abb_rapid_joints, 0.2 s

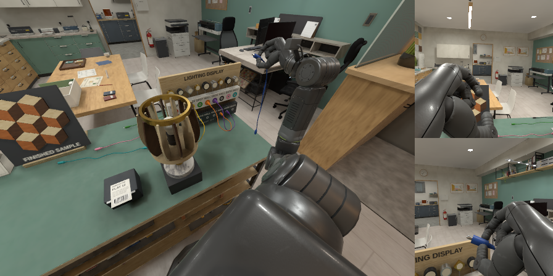R joints 14 44 64 125 46 -81 35, 328 -584 453, 87 -1 -49, 34 -71 62, 1, tips 18 35 107, 18 56 109, 7 46 62, -10 44 56, -22 42 50. L joints 1 63 40 117 113 -53 15, 388 336 453, 38 -79 -48, -79 0 -62, 15, tips 18 -26 107, 17 -68 108, 7 -44 74, -10 -41 66, -21 -39 60. Torso joints 373. Base. Head -44 45. Camera 49 -54 607, 50 -49 -71, -70 -71 0
T_ROB_R: MoveAbsJ [14.4,43.9,63.6,125.2,45.8,-81.4,34.6], vmax, fine, tool0;
T_ROB_R: g_MoveTo 1.0;
T_ROB_R: Set_thumb [17.8,34.5,106.7];
T_ROB_R: Set_index [18.5,55.6,108.8];
T_ROB_R: Set_middle [6.6,45.5,62.2];
T_ROB_R: Set_ring [-10.0,43.7,55.6];
T_ROB_R: Set_little [-21.9,41.8,50.5];
T_ROB_L: MoveAbsJ [1.0,63.3,39.9,116.8,113.0,-52.8,15.3], vmax, fine, tool0;
T_ROB_L: g_MoveTo 15.1;
T_ROB_L: Set_thumb [17.6,-25.8,106.8];
T_ROB_L: Set_index [17.2,-68.1,107.6];
T_ROB_L: Set_middle [6.7,-43.7,74.2];
T_ROB_L: Set_ring [-9.6,-40.7,66.3];
T_ROB_L: Set_little [-20.9,-39.4,59.7];
Set_torso [372.8];
Set_base [0.0,0.0,0.0];
Set_head [-44.4,45.2];

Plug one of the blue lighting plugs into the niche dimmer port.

T_ROB_R: MoveAbsJ [14.3,43.8,63.8,125.0,45.9,-81.4,34.4], vmax, fine, tool0;
T_ROB_R: g_MoveTo 0.0;
T_ROB_R: Set_thumb [19.1,48.5,99.5];
T_ROB_R: Set_index [21.5,42.6,100.8];
T_ROB_R: Set_ring [-10.1,43.8,55.4];
T_ROB_R: Set_little [-22.1,41.7,50.7];
T_ROB_L: MoveAbsJ [0.9,63.4,39.8,117.0,112.8,-52.6,15.5], vmax, fine, tool0;
T_ROB_L: g_MoveTo 14.7;
T_ROB_L: Set_thumb [17.5,-25.8,106.7];
T_ROB_L: Set_index [16.8,-67.7,107.6];
T_ROB_L: Set_middle [6.7,-43.7,74.3];
T_ROB_L: Set_little [-20.7,-39.4,59.8];
Set_base [4.5,22.6,0.2];
